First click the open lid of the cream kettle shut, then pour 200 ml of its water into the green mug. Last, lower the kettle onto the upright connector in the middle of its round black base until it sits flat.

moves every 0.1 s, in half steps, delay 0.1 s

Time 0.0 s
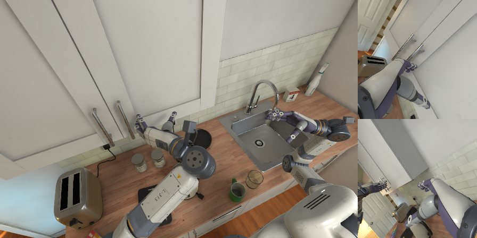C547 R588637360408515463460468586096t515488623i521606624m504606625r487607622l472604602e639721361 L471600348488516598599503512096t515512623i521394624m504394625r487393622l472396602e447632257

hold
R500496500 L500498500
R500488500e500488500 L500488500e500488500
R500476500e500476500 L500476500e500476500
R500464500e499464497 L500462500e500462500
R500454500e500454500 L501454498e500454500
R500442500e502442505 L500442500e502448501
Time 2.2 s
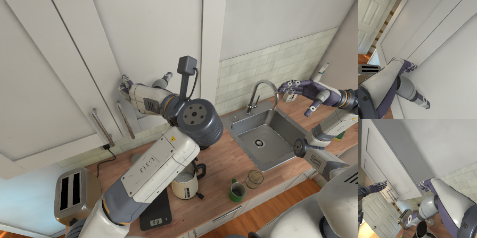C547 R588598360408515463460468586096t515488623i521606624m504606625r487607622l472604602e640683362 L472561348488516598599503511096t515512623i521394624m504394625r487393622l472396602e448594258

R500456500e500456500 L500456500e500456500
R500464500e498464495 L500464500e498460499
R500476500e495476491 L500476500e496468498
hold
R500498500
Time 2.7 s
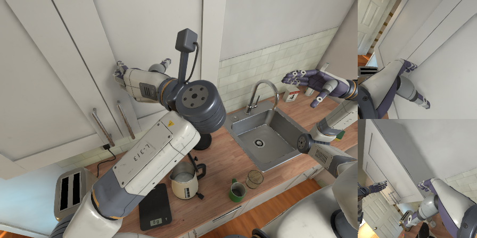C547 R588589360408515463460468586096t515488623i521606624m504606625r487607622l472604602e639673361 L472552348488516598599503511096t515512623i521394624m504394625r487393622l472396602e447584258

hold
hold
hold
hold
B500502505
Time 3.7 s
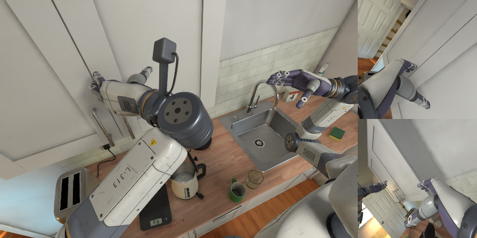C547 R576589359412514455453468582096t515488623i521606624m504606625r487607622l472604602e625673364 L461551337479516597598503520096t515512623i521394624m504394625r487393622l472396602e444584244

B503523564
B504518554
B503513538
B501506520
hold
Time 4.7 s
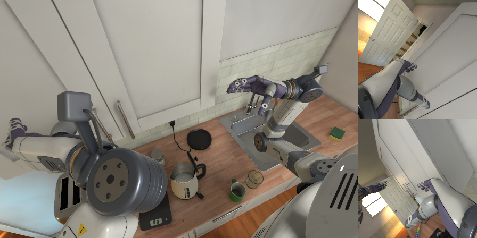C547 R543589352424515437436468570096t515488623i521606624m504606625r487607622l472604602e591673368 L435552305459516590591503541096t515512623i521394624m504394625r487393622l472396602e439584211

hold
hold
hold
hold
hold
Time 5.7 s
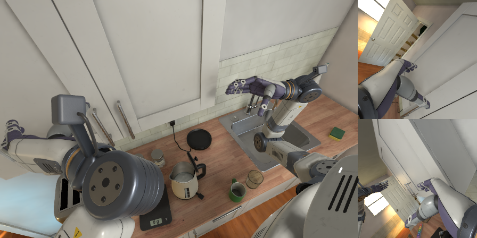C547 R542588349426513434434469569096t515488623i521606624m504606625r487607622l472604602e590673368 L434552305459516590591502541096t515512623i521394624m504394625r487393622l472396602e439584211

R494486442477466498500e518496504
R494484431467456494500e523496505
R497482422459450491500e528494505
R502478419449444484500e530494506
R506474421439436478500e536492506
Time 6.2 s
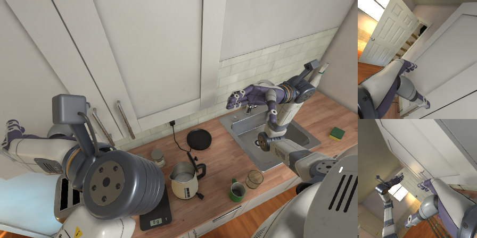C547 R542585336447500415416484552096t515488623i521606624m504606625r487607622l472604602e595672369 L434552305459516590591503541096t515512623i521394624m504394625r487393622l472396602e439584211

R511470428427432469500e538490506
R511468442415428458500e543492505
R506464459404428447500e543490505
R492462482396426438500e545488504
R478466506388428427500e548486502
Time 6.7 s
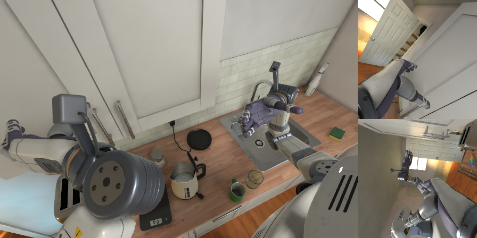C547 R546574319492445417405530489096t515488623i521606624m504606625r487607622l472604602e604670370 L435552305459516590591503541096t515512623i521394624m504394625r487393622l472396602e439584211

R457476531383430417500e548484502
R436494553377432408500e550484500
R413520569373438404500e550482500
R396552581369444400500e551482499
R389588582369450400500e549480497
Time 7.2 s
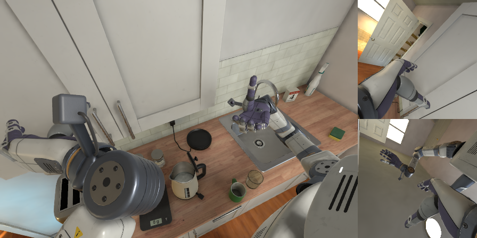C547 R530571332463408489460526412096t515488623i521606624m504606625r487607622l472604602e615666371 L435552305459516590591503541096t515512623i521394624m504394625r487393622l472396602e439584211

R390622578367456399500
R399652569370464399500
R415676557373472402500
R437690540379482407500
R461694524386490411500
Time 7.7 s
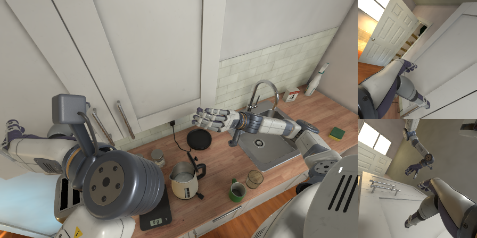C547 R505607351407484534479446418096t515488623i521606624m504606625r487607622l472604602e626661370 L434552305459516590591502541096t515512623i521394624m504394625r487393622l472396602e439584211

R483688509396496418500
R504676498407500426500
R518658490418504433500
R526634484430506440500
R528608482445506451500
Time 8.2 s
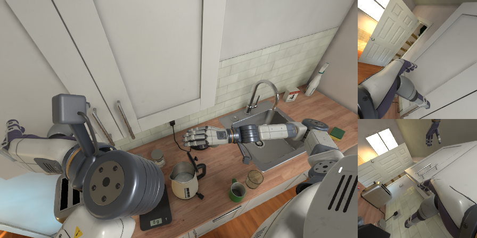C547 R503648351419557516441425468096t515488623i521606624m504606625r487607622l472604602e634658368 L434552305459516590591503541096t515512623i521394624m504394625r487393622l472396602e439584211

R525580482459506461500e514486500
R519556488471504472500
R513530493484502485500
hold
hold
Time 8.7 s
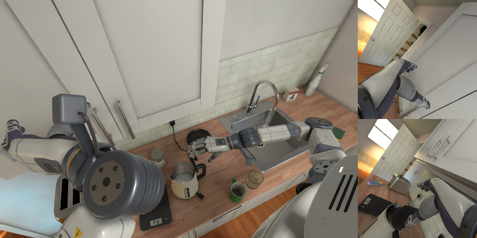C547 R509668347440580496420440494096t515488623i521606624m504606625r487607622l472604602e637655368 L435552305459516590591503541096t515512623i521394624m504394625r487393622l472396602e439584211

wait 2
R485508505
R469520509
R448530511
R434534509
R426528499500502497500
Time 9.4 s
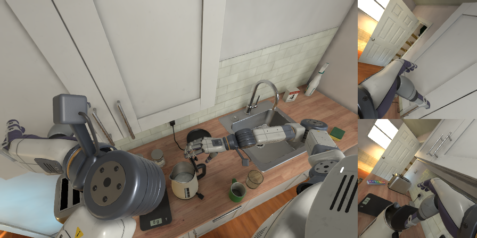C547 R505671348440580496420440494096t515488623i521606624m504606625r487607622l472604602e632659369 L435552305459516590591503541096t515512623i521394624m504394625r487393622l472396602e439584211

R427520486501502496500
R431514476501500493500
R434518473500500492500
R437528473501500490500
R440538476501500490500
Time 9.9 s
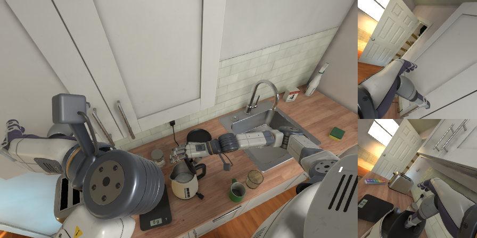C547 R488676345444583496418444494096t515488623i521606624m504606625r487607622l472604602e613670369 L434552305459516590591502541096t515512623i521394624m504394625r487393622l472396602e439584211

R447546480501500490500
R453552483501500490500
R463554487501500490500
R473552488501500490500
R481546493
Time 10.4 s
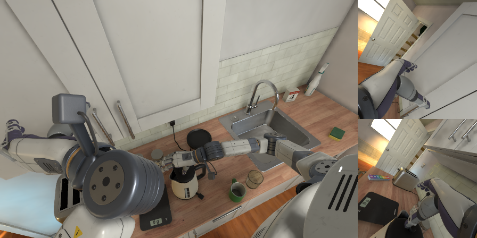C547 R477686341450587496414450493096t515488623i521606624m504606625r487607622l472604602e598676366 L434552305459516590591502541096t515512623i521394624m504394625r487393622l472396602e439584211

R490540496501502496500
R496536499
R500534500
R501538501
R499538504t502499500
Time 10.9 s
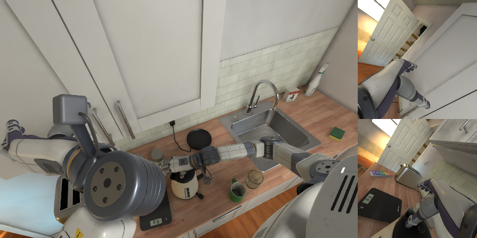C547 R474694339454589497411454494096t514488623i521606624m504606625r487607622l472604602e595679364 L435551304459516590591503541096t515512623i521394624m504394625r487393622l472396602e439584211

R497538506t503498500
Rt504497499
R497538506497500503500t505496499
R497536506
Rt505495499
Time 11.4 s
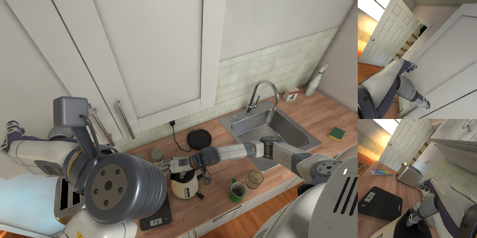C547 R474695339456590498410456493096t513491623i521606624m504606625r487607622l472604602e594679364 L435551304459515590591503541096t515512623i521394624m504394625r487393622l472396602e439584211

Rt506495499
R499530504t506494498
R499520504
R499502504496502504500t507493498
R502478504e506494506
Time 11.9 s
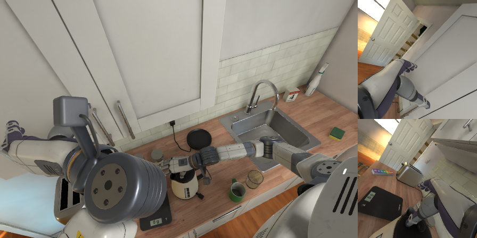C547 R474695339457590498410457493096t513491624i521606624m504606625r487607622l472604602e594678364 L435551304459516590591503541096t515512623i521394624m504394625r487393622l472396602e439584211

R507460507490506507500t506493498
R512448511483510512500t499499500
R519456515473516513500t496503501
R520468519469518515500t495504501
R520478522468520516500
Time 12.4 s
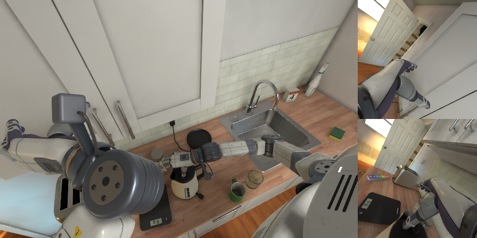C547 R475687341452587492412452503096t518485622i521606624m504606625r487607622l472604602e597678365 L435552305459516590591503541096t515512623i521394624m504394625r487393622l472396602e439584211

R519484524467520518500
R520486525465520516500
R523486525465520516500
R523486522466520515500
R525488521466520515500
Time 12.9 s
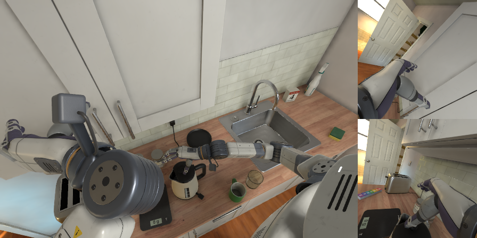C547 R480683346439576478422446531096t515488623i521606624m504606625r487607622l472604602e607684358 L434552305459516590591503541096t515512623i521394624m504394625r487393622l472396602e439584211

R525490521465520516500
R525492521467520518500
R526494519467522518500
R527498518466522515500
R530508518466520515500
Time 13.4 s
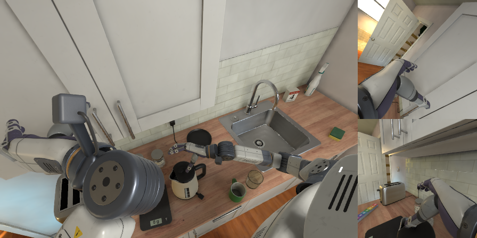C547 R485679350425559470436449558096t515488623i521606624m504606625r487607622l472604602e614692347 L434552305459516590591503541096t515512623i521394624m504394625r487393622l472396602e439584211

R534520516466520515500
R541536517467520518500
R544548517465520516500
R547556517465520516500
R549558516465520516500
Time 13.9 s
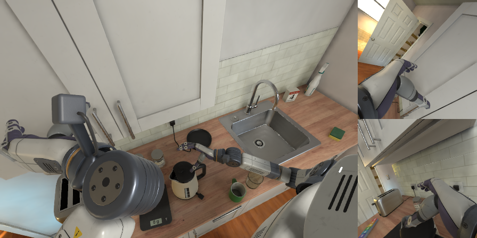C547 R493684355414540470454461580096t515488623i521606624m504606625r487607622l472604602e622700330 L434552305459516590591502541096t515512623i521394624m504394625r487393622l472396602e439584211

R548558513467522518500
R547560511466522515500
R548562510466520515500
R547562509466520515500
R544560509468520516500
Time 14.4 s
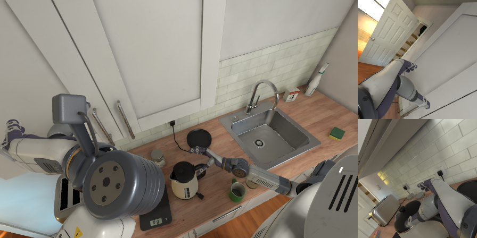C547 R504697358405521477473481594096t515488623i521606624m504606625r487607622l472604602e630702311 L435552305459516590591502541096t515512623i521394624m504394625r487393622l472396602e439584211

R541554506469518515500
R534544505475514512500
R524532504482510508500
R513518501490506505500
hold
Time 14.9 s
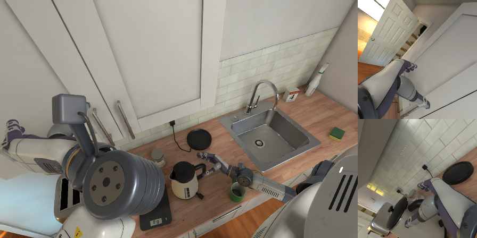C547 R513708360401506487487500599096t515488623i521606624m504606625r487607622l472604602e634701300 L435552305459516590591503541096t515512623i521394624m504394625r487393622l472396602e439584211

R500504500499502501500
hold
R500500500
hold
hold
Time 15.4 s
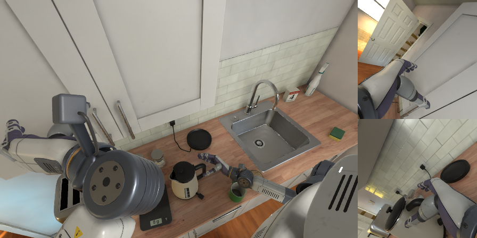C547 R514709360401505488488502599096t515488623i521606624m504606625r487607622l472604602e634702298 L434552305459516590591503541096t515512623i521394624m504394625r487393622l472396602e439584211

R496504499
R490510496
R480520492
R471528489
R467532488
R467532488
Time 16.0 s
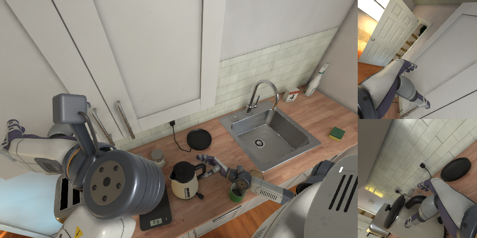C547 R511712359401505488488502599096t515488623i521606624m504606625r487607622l472604602e631703298 L435552305459516590591503541096t515512623i521394624m504394625r487393622l472396602e439584211

R474526489
R483518492
hold
R497504497
R500502500
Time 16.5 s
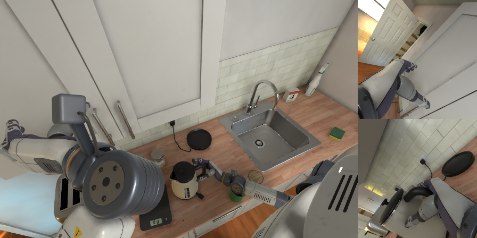C547 R506718357401504488488502599096t515488623i521606624m504606625r487607622l472604602e626705298 L434552305459516590591502541096t515512623i521394624m504394625r487393622l472396602e439584211

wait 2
Rt505503501i500503499
Rt532522502i501513494m500508499r500503499
Rt556553490i503522488m500522495r499512496l498504497
Rt555580470i505532477m500536486r497525488l494507495
Rt520590453i505526479m500532483r496528483l491513489
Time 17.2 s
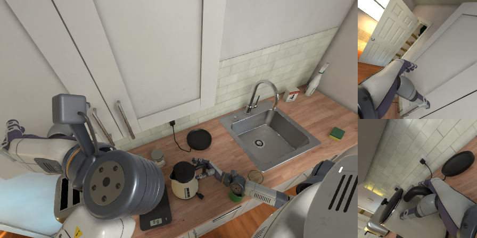C547 R506718356401505488488502599094t546507625i522616620m504615624r487611621l472605602e626705298 L435552305459516590591503541096t515512623i521394624m504394625r487393622l472396602e439584211

Rt486571459m501521486l490516486
Ri501506494m501510491r498510492l493512489
Rt486513493i500496503m500503497l497506494
Rt497496506i498456520m500481512r500491507l499501498
Rt498484516i495413503m500424516r502451519l502476514
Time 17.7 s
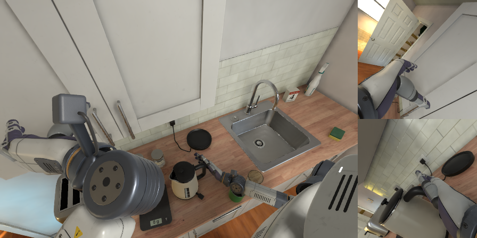C547 R506718356401505488488502599027t559602575i527640601m505649606r483639603l461620589e626705298 L434552305459516590591503541096t515512623i521394624m504394625r487393622l472396602e439584211

Rt490474522i494410462m501395479r506408496l511434509
Rt478472519i496445444m501416446r507411451l517420476
Rt480477514m501463443r504446441l512444454
Rt480483509i500501481m500495471l507481457
Rt479489508i501504485m500502487l503498475
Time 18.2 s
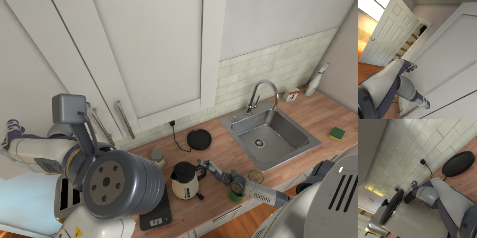C547 R505717357401503489489502599000t552576594i519537578m505538577r490536574l474540578e626705298 L435552305459516590591503541096t515512623i521394624m504394625r487393622l472396602e439584211

Rt480491507i502507487m500504490r500501493l502501481
R500510497t479490509i502508487m500505490r500502493l502502482
R494508500498496487500i503509487m500506490r500503493l501503483
R489500503498498490500t477488514i503510488m500507491r500503494l502504484
R483486509501498496500t476491513i503511491r500504496l502505486
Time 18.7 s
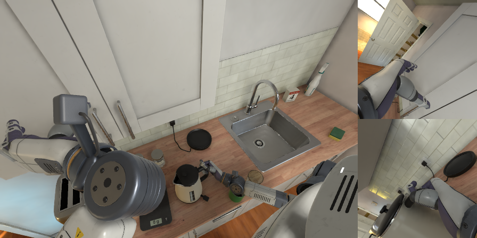C547 R505716357401498489489500599000t555569589i519535569m505535567r490534561l476536561e626704300 L435552305459516590591503541096t515512623i521394624m504394625r487393622l472396602e439584211

R476472513503500503500t478496508m500506496r499505497l502506489
R471458516503500508500t480499505r499505497l502506490
R464442518503500517500t479502504m500507497r499506498l502506491
R465424516506502522500t481507501i503507495m500507497r499506498
R472422512506502522500i503507495r499507499
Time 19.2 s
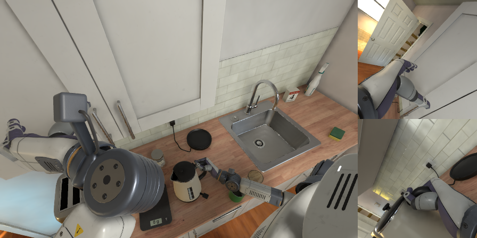C547 R500710360401494488489495599000t553554601i520539565m506538562r491535555l478535554e622706304 L434552306459516590591503541096t515512623i521394624m504394625r487393622l472396602e439584211

R483424506505502521500t478510500i503507495m500507497
R490428505502500518500t479508500i502507495m500507498r499507500
R494444503500500514500t478511499i502507495r498507500l501507493
R497460500499500510500t476513497i502507495m499507498
R499478499499500507500t477513497i502507495m499508498r498508500l502507493
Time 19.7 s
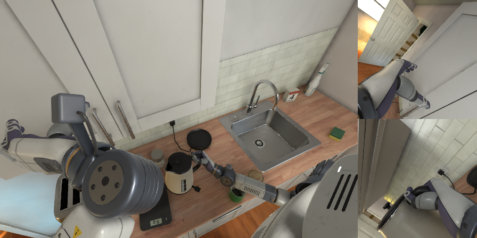C547 R495694362402481488491487599000t553556602i521540565m506539562r491536556l478535554e616707307 L434552305459516590591502541096t515512623i521394624m504394625r487393622l472396602e439584211

Rt477514496i502507495m499508499r498508500
R500494497t474515495r498508501l502507493
Rt474516494l501506494
Rt475516493r498508501
Rt475517492i501507494l501506494
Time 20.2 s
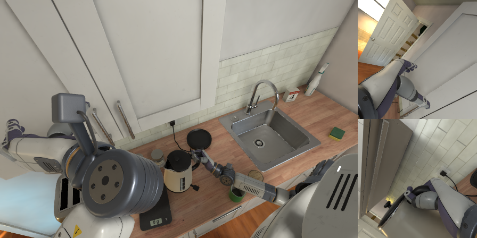C547 R495692362403480488491486599000t554558602i521541566m506540563r490537557l479536554e616707307 L434552305459516590591502541096t515512623i521394624m504394625r487393622l472396602e439584211

Rt472518490l501507493
Rl501506494
R506494500497498503500t473518490i502506493
R514492502500496500500t473519489r499508499
R529490511504490496500t473520488
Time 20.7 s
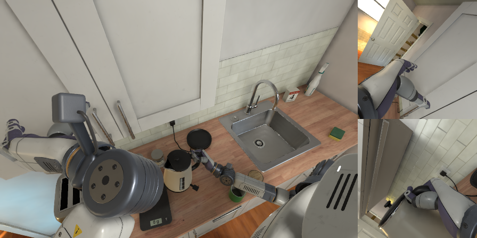C547 R495692362403480488490486599000t553558602i520541566m506540563r490537559l479536555e616707308 L434552305459516590591502541096t515512623i521394624m504394625r487393622l472396602e439584211

R547488520510484493500t472520487
R562488528514478488500t472521485
R570486531517474485500t472522484l500506494
R572484529519472483500t472522483i501506492
R569482526519470483500t473523483
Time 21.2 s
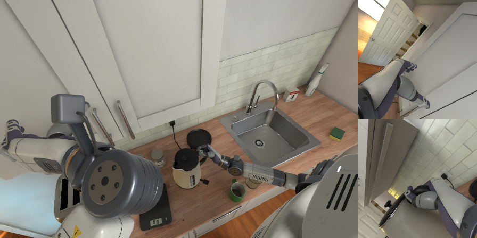C547 R506691366404491473476478595000t553559602i521541566m506540563r490537559l478536555e633697327 L434552305459516590591502541096t515512623i521394624m504394625r487393622l472396602e439584211

R563484524521470481500t472523481
R561484522519470480500t473523482
R560484518519470480500t472523482r499508498
R558484517519470480500t474523483
R557484513521470481500t472523484l500506494
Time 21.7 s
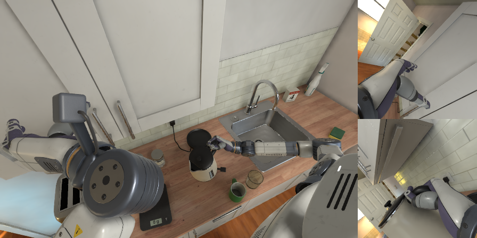C547 R521690371413514452450469581000t553559601i520541566m505540563r490537559l478536556e648667353 L434552305459516590591503541096t515512623i521394624m504394625r487393622l472396602e439584211

R555484511521472481500t472523482i501505491
R551486507521472481500t473523484
R545490504522472482500t472523484m499506498r498508498l500505494
R540496499525472485500t472523483i502505491
R537500496528472488500t473523485l499505494
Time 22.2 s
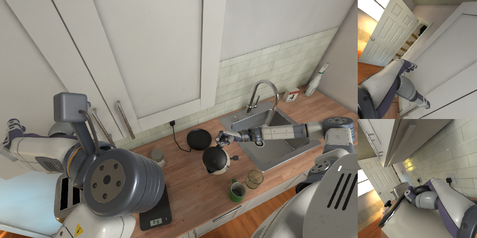C547 R534688373430536438428466561000t553559602i520541565m505540564r490537559l478536556e652646361 L434552305459516590591503541096t515512623i521394624m504394625r487393622l472396602e439584211

R535502492529472492500t472523483
R534504491531472494500t473523485
R532506484531470494500t472524483
R532506481531472494500t473523485
R532508478532472492500t472524483i501505490m500506498r499508497
